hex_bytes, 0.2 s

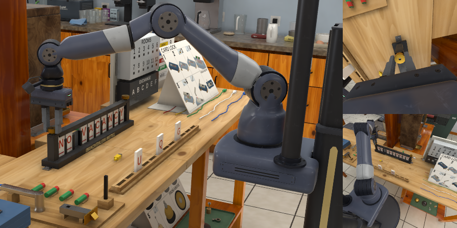R -327 471 1422, 0 100 0, -95 0 31, 27. Base. Camera 1389, 1 28 96, 100 -5 0

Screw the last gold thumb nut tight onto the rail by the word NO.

8008008007FF804D43FFA800800800
